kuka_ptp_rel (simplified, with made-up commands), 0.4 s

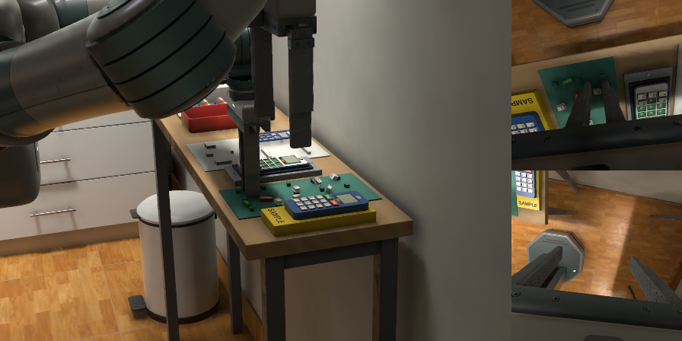R joints 131 67 -100 124 -61 104 -121, 417 -363 254, 0 0 -100, 0 -100 0, 128. L joints 93 23 -97 117 -90 84 90, 492 40 15, 0 0 -100, 5 100 0, 20. Torso joints 600. Camera 93 -1325 555, 27 90 -34, 95 -30 -3

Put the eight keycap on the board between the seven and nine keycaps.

L: PTP_REL {A1 0.31, A2 0.02, A3 0.24, A4 0.06, A5 0.41, A6 0.20, A7 0.01}
L: GRIP(9.7)
